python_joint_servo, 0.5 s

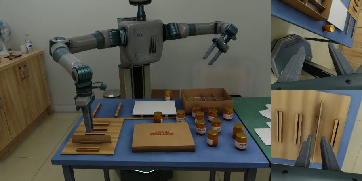R joints 96 62 -109 75 -84 77 -48, 627 -569 82, 0 0 -100, 86 -50 0, 20. L joints 121 93 -119 126 -50 69 27, 385 323 224, -1 -72 -70, 0 -70 72, 58. Torso joints 671. Base. Camera 1588 -747 603, -86 38 -35, 42 91 -5
right.servo_j([1.675, 1.090, -1.906, 1.317, -1.460, 1.347, -0.834])
right.gripper.move(0.020)
left.servo_j([2.109, 1.615, -2.072, 2.204, -0.872, 1.196, 0.470])
left.gripper.move(0.058)
torso.move(0.671)
base.move(0.000, 0.000, 0.000)

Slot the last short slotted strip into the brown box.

right.servo_j([1.603, 1.074, -1.911, 1.294, -1.467, 1.273, -0.840])
left.servo_j([2.093, 1.615, -2.081, 2.204, -0.880, 1.181, 0.456])
torso.move(0.679)
